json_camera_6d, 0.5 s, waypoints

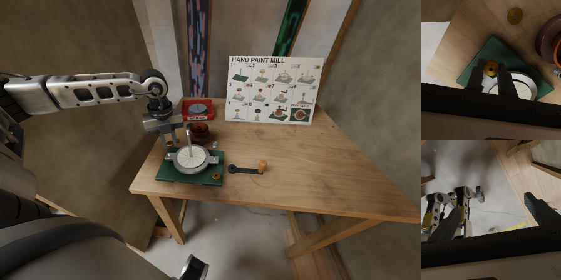R 441 214 146, 0 74 67, 91 28 -31, 110. L -144 11 499, -1 74 68, 94 -23 26, 23. Base. Head 25 42. Camera 412, 0 -74 -67
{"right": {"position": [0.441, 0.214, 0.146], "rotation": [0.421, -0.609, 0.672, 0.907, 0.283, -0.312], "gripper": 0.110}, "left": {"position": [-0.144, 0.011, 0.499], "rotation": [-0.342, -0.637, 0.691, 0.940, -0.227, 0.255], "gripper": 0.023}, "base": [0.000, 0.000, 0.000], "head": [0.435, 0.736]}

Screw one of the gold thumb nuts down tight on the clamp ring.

{"right": {"position": [0.441, 0.214, 0.147], "rotation": [0.421, -0.609, 0.672, 0.907, 0.283, -0.312], "gripper": 0.110}, "left": {"position": [-0.142, 0.019, 0.462], "rotation": [-0.962, -0.188, 0.199, 0.273, -0.642, 0.717], "gripper": 0.012}, "base": [0.000, 0.000, 0.000], "head": [0.434, 0.736]}
